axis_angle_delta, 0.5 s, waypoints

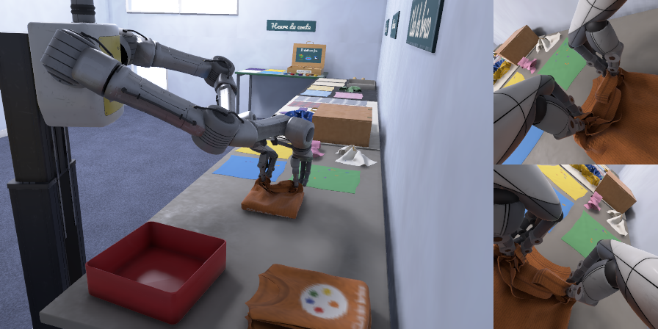R 723 90 63, -3 -8 -100, 38 92 -8, 0, tips 17 39 135, 25 54 136, 6 56 135, -11 52 132. L 613 135 62, -6 -5 -100, -77 -64 8, 0, tips 17 -42 135, 26 -55 136, 5 -54 135, -11 -52 131. Base. Camera 458 -1225 586, 6 94 -33, 100 -5 3

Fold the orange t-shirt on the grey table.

right position: 0.0 -0.1 0.0; gripper: 0.0; thumb: 0.2 2.1 -0.8; index: -0.2 -0.8 -0.3; middle: 0.1 -0.1 -0.2; ring: 0.0 0.8 0.1
left position: 0.0 -0.2 0.1; gripper: 0.0; thumb: 0.2 -1.9 -0.9; index: -0.2 0.6 -0.3; middle: 0.1 -0.1 -0.2; ring: 0.0 -0.8 0.2
